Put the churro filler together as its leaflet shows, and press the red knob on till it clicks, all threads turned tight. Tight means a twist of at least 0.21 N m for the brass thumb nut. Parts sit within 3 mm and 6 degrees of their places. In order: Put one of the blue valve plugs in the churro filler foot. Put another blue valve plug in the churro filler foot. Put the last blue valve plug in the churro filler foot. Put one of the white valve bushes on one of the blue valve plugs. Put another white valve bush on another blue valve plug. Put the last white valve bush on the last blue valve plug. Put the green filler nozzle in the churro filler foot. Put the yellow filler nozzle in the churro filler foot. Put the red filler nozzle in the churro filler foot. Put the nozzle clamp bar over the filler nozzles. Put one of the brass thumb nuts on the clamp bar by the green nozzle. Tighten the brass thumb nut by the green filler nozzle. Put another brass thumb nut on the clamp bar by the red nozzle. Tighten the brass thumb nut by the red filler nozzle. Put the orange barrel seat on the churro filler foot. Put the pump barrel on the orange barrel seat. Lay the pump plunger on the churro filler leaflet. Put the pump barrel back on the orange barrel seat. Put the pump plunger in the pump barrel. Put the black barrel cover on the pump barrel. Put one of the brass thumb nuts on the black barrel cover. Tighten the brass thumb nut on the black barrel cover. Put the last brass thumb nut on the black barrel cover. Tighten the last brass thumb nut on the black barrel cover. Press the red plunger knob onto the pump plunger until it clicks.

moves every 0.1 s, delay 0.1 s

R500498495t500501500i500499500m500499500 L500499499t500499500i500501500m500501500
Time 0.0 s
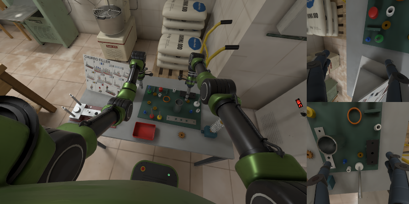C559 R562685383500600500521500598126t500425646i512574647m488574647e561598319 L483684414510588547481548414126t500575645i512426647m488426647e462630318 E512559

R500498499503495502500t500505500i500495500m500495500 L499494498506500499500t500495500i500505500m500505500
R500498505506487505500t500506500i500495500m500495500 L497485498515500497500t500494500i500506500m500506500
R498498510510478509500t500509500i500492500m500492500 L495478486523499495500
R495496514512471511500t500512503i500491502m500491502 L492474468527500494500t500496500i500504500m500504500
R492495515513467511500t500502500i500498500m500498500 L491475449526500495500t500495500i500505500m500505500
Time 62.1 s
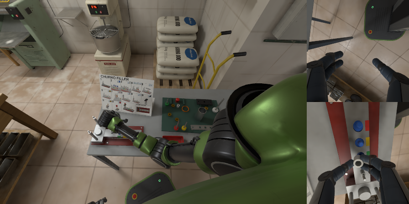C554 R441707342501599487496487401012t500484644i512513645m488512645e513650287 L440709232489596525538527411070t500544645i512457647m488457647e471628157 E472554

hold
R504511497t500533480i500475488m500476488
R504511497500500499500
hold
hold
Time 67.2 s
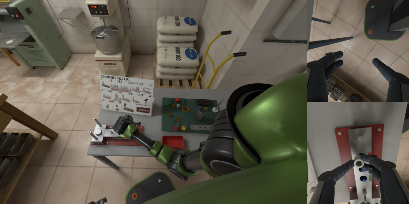C554 R461709341500600499497499400011t500485643i512515645m488513645e532655277 L440709232489596525538527411070t500544645i512457647m488457647e471628157 E472554

hold
R502503499
R499494500
R488491499
R474490499500500499500
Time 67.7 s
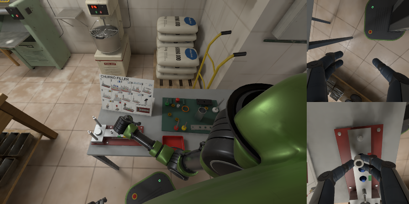C554 R461708340501600499497499400011t500485643i512515646m488513645e532655277 L440708232489596525538527411070t500544645i512457647m488457647e471628157 E472554

R461491497
R455495496
R456497496
R461499496
R474499497
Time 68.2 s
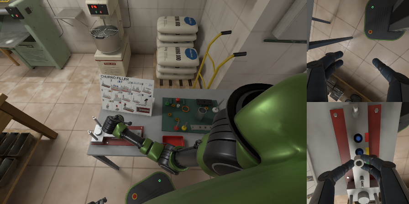C554 R446706340502600499496499400011t500485643i512515646m488513645e522653281 L440708232489596525538527411070t500544645i512457647m488457647e472628156 E472554

R486500498500500500500
hold
hold
R500499500
hold
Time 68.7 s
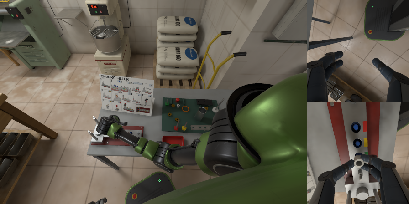C554 R441706339502600499496499400011t500485643i512515646m488513645e516651283 L440708232489596525538527411070t500544645i512457647m488457647e471628156 E472554

R500500500
R501504500498500500500
R501508500497500500500
R501510500
R501511500
R501512500
